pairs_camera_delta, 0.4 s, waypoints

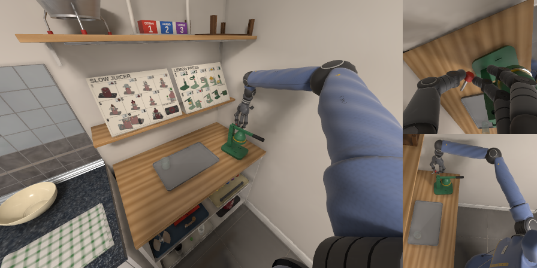R 290 -82 1069, -15 79 59, 24 61 -76, 28, tips 0 -20 176, 15 46 178, -15 16 178. Base. Camera 1590, 0 -81 -58

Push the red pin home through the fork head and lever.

position x=+1 y=-12 z=-20 rotation rx=+5.4 ry=-24.9 rz=-16.7 grip=-14 thumb thumb_x=+0 thumb_y=+5 thumb_z=-2 index index_x=+0 index_y=+0 index_z=+0 middle middle_x=+0 middle_y=-7 middle_z=-2 | base forward=+0 left=+0 turn_left=+0.0
